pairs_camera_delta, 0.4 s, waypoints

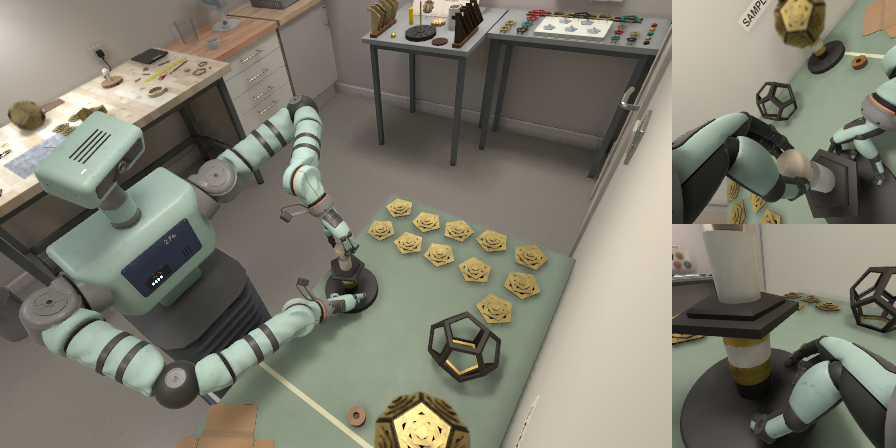R 38 198 1047, 20 -6 98, 98 -4 -20, 46, tips 15 0 103, 13 80 103, 5 37 62. L 15 63 938, 17 66 73, -75 -39 53, 31, tips 13 -14 104, 18 -57 106, 3 -58 105. Base. Camera 927, -16 -67 -73

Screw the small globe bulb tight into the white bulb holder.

R: position x=+1 y=+5 z=+5 rotation rx=-0.2 ry=-0.4 rz=+0.6 grip=+1 thumb thumb_x=-5 thumb_y=-1 thumb_z=+0 index index_x=-4 index_y=+1 index_z=-1 middle middle_x=+0 middle_y=+0 middle_z=+1 | L: position x=+1 y=+0 z=+1 rotation rx=+5.1 ry=+21.2 rz=+23.6 grip=-15 thumb thumb_x=+0 thumb_y=-17 thumb_z=-3 index index_x=-1 index_y=+13 index_z=-4 middle middle_x=+0 middle_y=+6 middle_z=-2 | base forward=+0 left=+0 turn_left=+0.0
